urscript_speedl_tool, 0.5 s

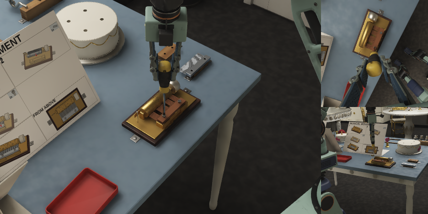R 20 855 926, 0 100 2, 100 0 0, 31. Base. Camera 1859, 1 73 68, 100 -1 0

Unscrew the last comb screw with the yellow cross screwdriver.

speedl(in_tool([0.000, 0.011, -0.002, 0.00, -0.01, -1.36]), a=5)
rq_move(252)
set_base([0.000, 0.000, 0.000])
